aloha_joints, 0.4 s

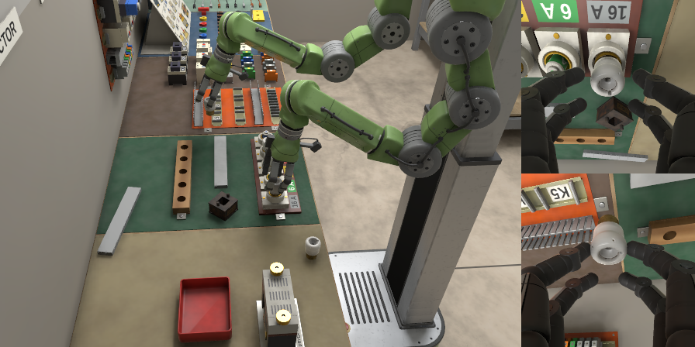R joints 3 -2 41 78 35 -114 -47, 596 -232 131, 39 -6 -92, 14 99 -1, 33, tips 18 -23 147, 18 25 147, -18 19 145, -18 -19 146. L joints -16 -25 39 103 127 133 55, 419 118 91, 21 0 -98, 1 100 0, 48, tips 18 32 147, 18 -32 147, -18 -32 146, -18 31 146. Torso joints 809. Base. Camera 549 1083 927, -8 -76 -64, -100 8 2
[-0.272, -0.433, 0.683, 1.798, 2.224, 2.326, 0.957, 0.38, 0.018, 0.032, 0.147, 0.018, -0.032, 0.147, -0.018, -0.032, 0.146, -0.018, 0.031, 0.146, 0.046, -0.038, 0.716, 1.355, 0.617, -1.997, -0.825, 0.26, 0.018, -0.023, 0.147, 0.018, 0.025, 0.147, -0.018, 0.019, 0.145, -0.018, -0.019, 0.146, 0.809, 0.000, 0.000, 0.000]

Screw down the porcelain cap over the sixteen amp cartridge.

[-0.235, -0.376, 0.851, 1.514, 2.054, 2.631, 0.867, 0.31, 0.018, 0.027, 0.147, 0.018, -0.027, 0.147, -0.018, -0.027, 0.146, -0.018, 0.026, 0.146, -0.067, -0.352, 0.799, 1.650, 0.658, -2.099, -0.726, 0.14, 0.018, -0.018, 0.146, 0.017, 0.018, 0.145, -0.018, 0.019, 0.145, -0.018, -0.019, 0.145, 0.808, 0.000, 0.000, 0.000]
